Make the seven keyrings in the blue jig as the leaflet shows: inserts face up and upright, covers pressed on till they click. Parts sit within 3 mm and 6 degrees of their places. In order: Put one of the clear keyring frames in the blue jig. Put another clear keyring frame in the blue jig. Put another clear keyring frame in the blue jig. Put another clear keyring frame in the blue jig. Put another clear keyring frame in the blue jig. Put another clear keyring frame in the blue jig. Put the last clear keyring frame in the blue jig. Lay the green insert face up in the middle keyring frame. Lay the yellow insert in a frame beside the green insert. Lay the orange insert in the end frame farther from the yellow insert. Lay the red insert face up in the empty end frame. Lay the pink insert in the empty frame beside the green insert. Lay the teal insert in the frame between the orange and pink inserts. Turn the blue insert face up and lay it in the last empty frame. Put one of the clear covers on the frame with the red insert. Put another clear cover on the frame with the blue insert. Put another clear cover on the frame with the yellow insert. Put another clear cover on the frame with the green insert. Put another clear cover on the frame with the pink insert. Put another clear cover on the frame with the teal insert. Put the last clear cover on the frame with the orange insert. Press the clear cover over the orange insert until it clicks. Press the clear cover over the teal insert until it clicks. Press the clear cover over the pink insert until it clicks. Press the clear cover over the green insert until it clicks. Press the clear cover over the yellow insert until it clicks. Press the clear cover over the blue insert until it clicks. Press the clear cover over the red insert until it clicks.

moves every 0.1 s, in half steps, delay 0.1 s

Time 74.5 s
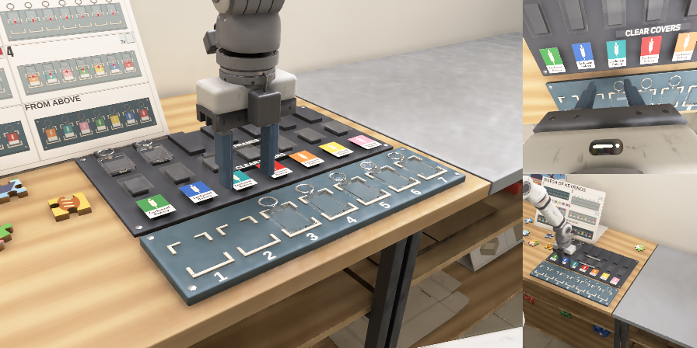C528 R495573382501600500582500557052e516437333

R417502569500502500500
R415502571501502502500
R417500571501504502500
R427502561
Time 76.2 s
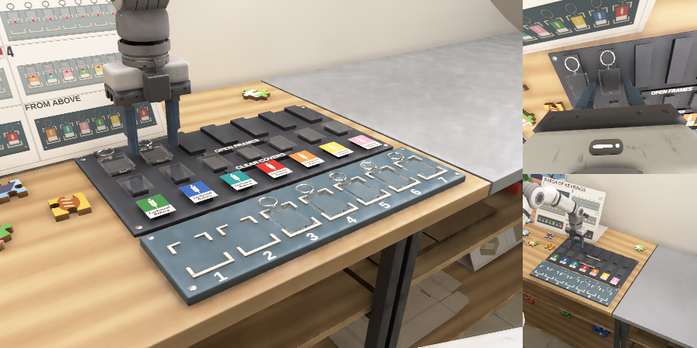C528 R461578411500600500584500554052e499461348

R500508500
R500506500
hold
hold
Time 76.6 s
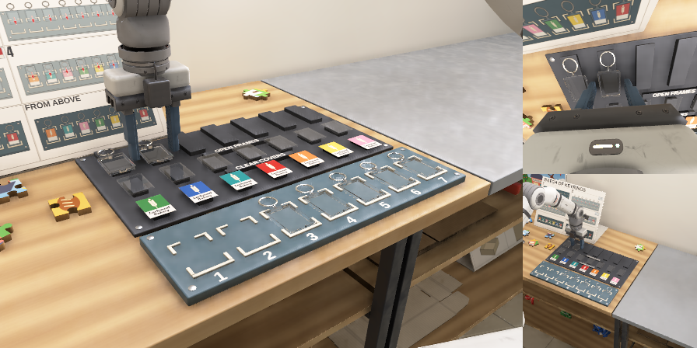C528 R461580411500600500584500554052e499462348

hold
R502500499500500500486
hold
hold
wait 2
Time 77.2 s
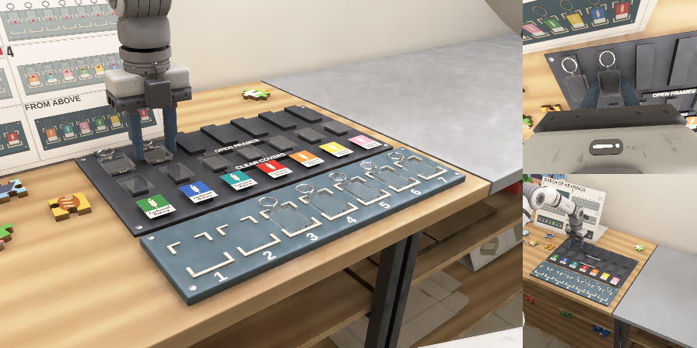C528 R461580411500600500584500554040e499462348

hold
R499486498500500500497
R501472497
R512464485
R523466470
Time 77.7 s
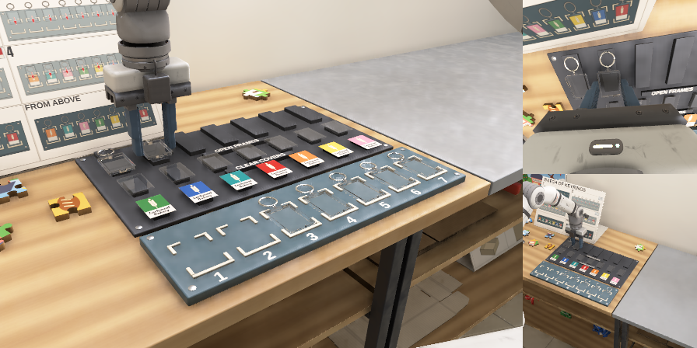C528 R461577411500600500584500554040e499461347

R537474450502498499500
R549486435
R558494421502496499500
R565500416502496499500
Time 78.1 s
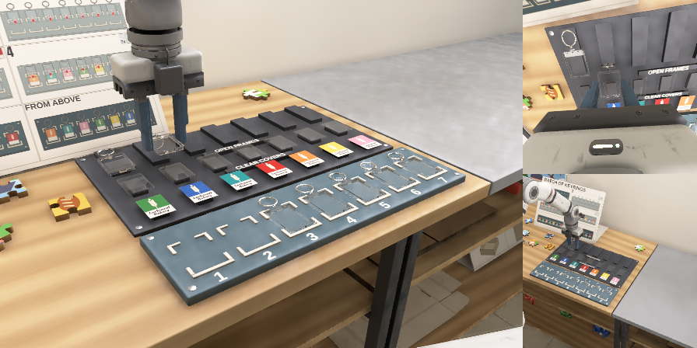C528 R468572401500600501584499554040e503450341

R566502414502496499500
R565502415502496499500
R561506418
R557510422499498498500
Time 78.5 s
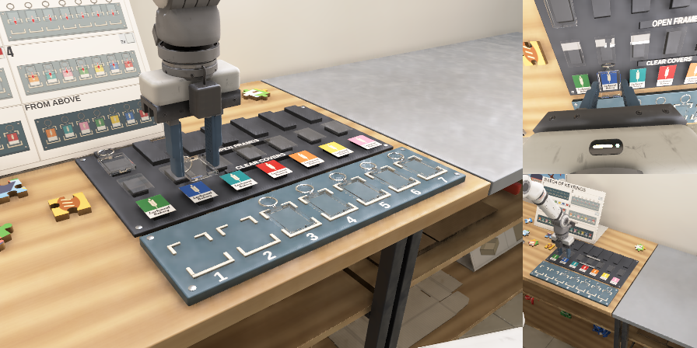C528 R482572383500600503582498557040e510439332

R550512433499498498508
R543512442499500498507
R534512453500500500500
R527512463
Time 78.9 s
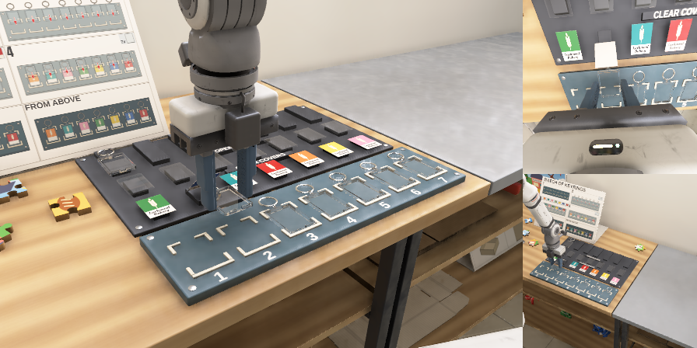C528 R492574368501600503582497558040e514434327

R521512471
R516512479
R510510486
R505506492
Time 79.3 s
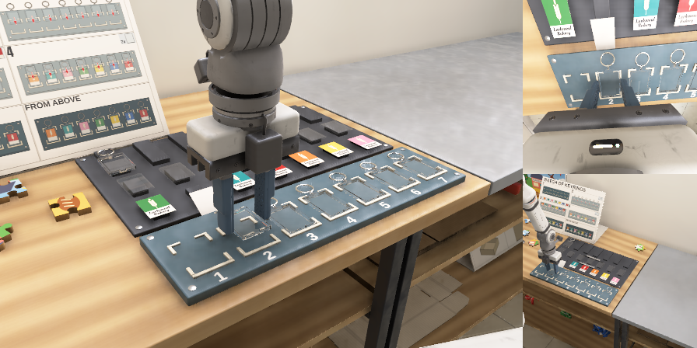C528 R497577361501600503582498558040e515433326

R503502497
hold
hold
hold
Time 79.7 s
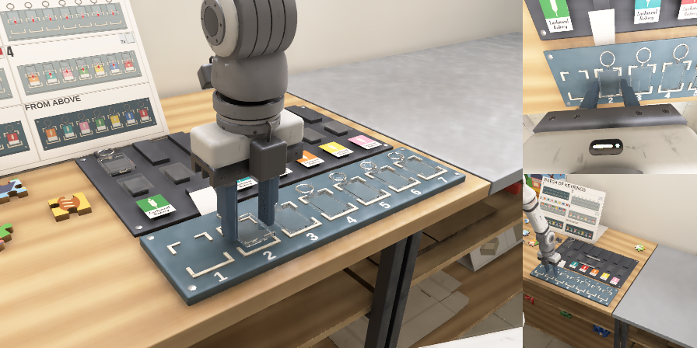C528 R498578360501600503582498558040e515433326

R500504500
R500508500
R500508500
hold
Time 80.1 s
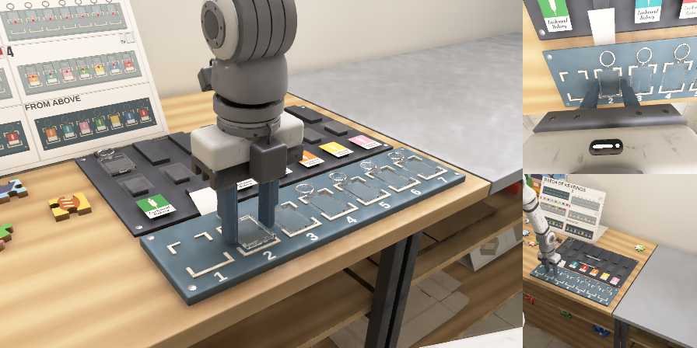C528 R498579360501600503582497558040e514434327

R499504496
R498504494
R500506494494500500500
R501506497492500501500
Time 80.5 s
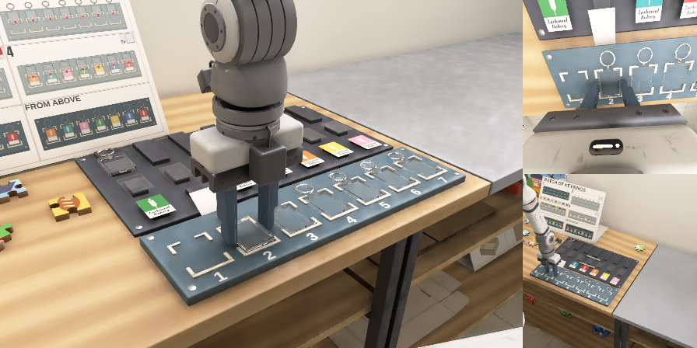C528 R498579360501600504582497558040e514434327

R500504500494500502500
hold
hold
hold
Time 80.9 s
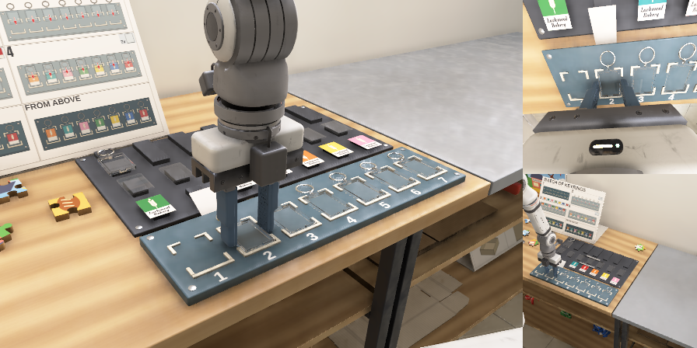C528 R498580359500600500582500558040e514435328

R500500500500500500500
hold
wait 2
R500500500500500500510
R500500500500500500507
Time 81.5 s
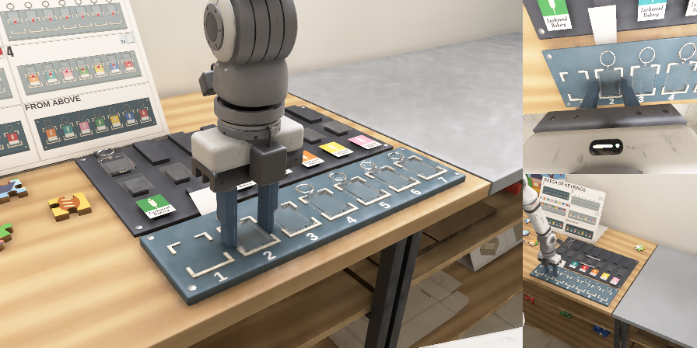C528 R498580359500600500582500558040e514435328

hold
hold
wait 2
R500490500500500500505
R498478501
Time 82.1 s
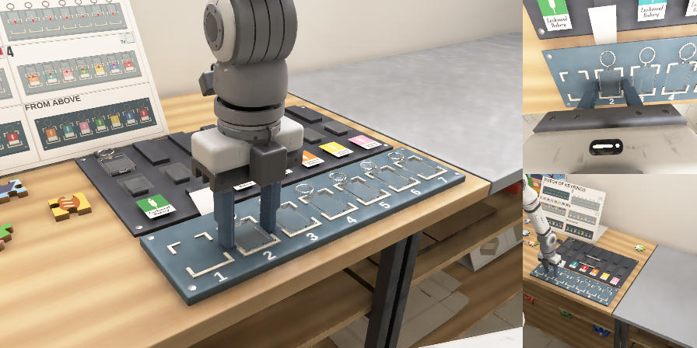C528 R498580359500600500582500558047e514435328

R485468512
R467466527
R444478546497500499500
R425490564
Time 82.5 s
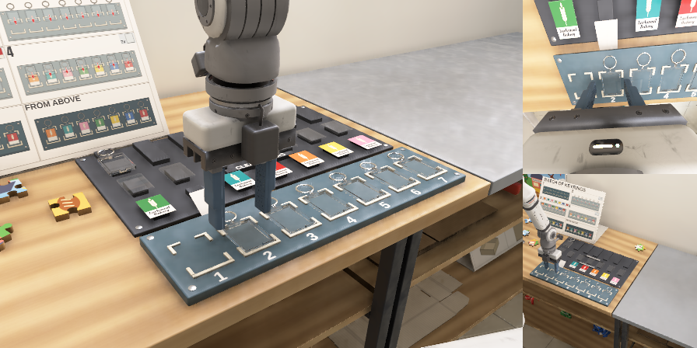C528 R493573363500600500582500558052e514433325

R415500571
R415500571
R415500570
R415500571
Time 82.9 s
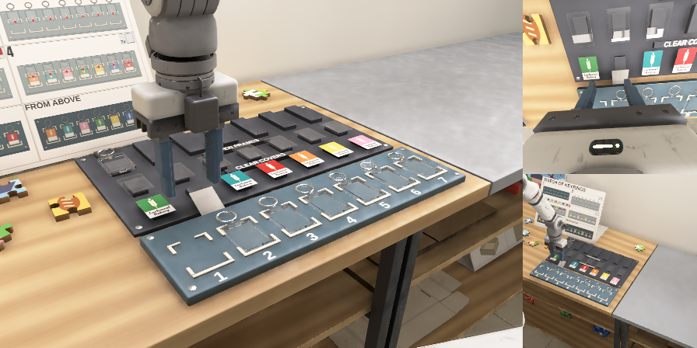C528 R478573377501600499582500558052e507439330

R415500571
R419500568
R427504561
R438508552
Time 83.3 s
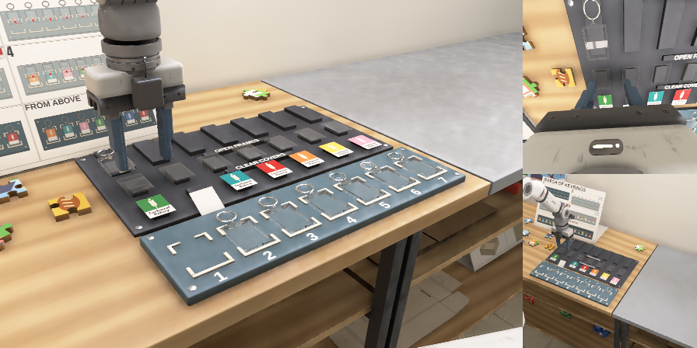C528 R460573392501600499582500558052e499450337

R456512537
R471514526
R484512514
R492508507
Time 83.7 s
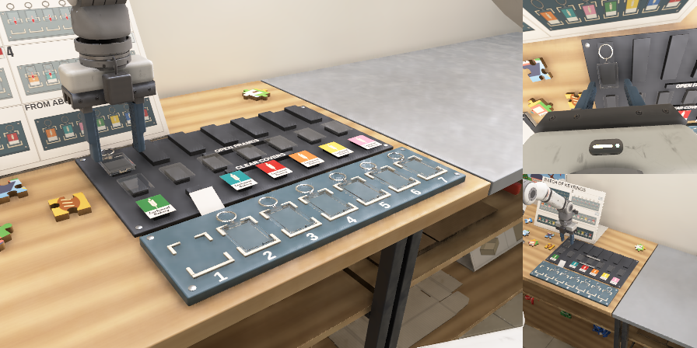C528 R450575401501600499582500558052e493459342

R496504501
hold
hold
hold
